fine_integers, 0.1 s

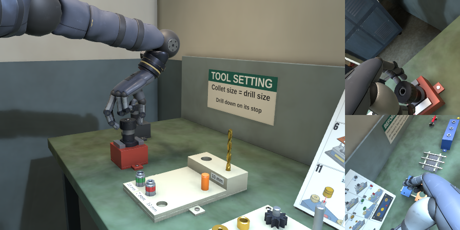R 471 -227 1219, 65 38 -66, 18 -92 -35, 96, tips 15 -12 123, 21 106 124, 4 106 125, -13 107 122, -28 104 102. L 487 523 971, 1 -2 -100, 99 -15 1, 49, tips 15 -15 124, 24 -79 125, 6 -79 125, -10 -40 66, -21 -40 59. Camera 172 -138 1169, 55 80 -24, 82 -57 1
47060,-22738,121877,-25467,-616,-10077,9600,1492,-1202,12307,2112,10565,12424,394,10633,12532,-1256,10668,12163,-2816,10436,10223,48713,52332,97124,23662,20348,-144,4926,1487,-1458,12440,2411,-7883,12516,594,-7884,12525,-967,-4025,6579,-2150,-3959,5914

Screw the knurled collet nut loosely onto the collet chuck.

47019,-22746,121883,-25463,-624,-10077,9600,1492,-1200,12307,2112,10562,12425,393,10631,12533,-1256,10666,12164,-2816,10434,10224,48658,52270,97107,22936,21159,-135,4954,1473,-1470,12441,2411,-7900,12517,577,-7862,12519,-970,-4017,6578,-2125,-3956,5857
